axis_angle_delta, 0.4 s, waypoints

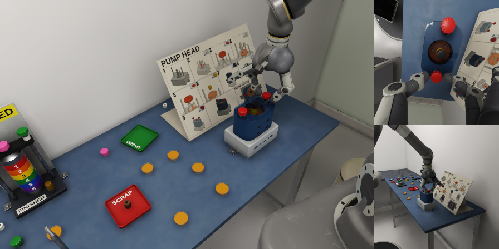R 558 -139 174, 4 1 -100, 90 42 4, 32, tips 0 -29 176, 30 124 157, 0 27 177, -30 122 160. Base. Camera -13 329 703, 70 -23 -68, -37 -92 -7

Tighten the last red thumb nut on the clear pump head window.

position: 0.0 -0.1 0.0; rotation: 0.00 0.01 1.00 42.7; gripper: 2.5; thumb: 0.0 0.4 0.0; index: 0.0 0.0 0.0; middle: 0.0 -0.4 0.0; ring: 0.0 0.3 -0.3
base: 0.0 0.0 0.0
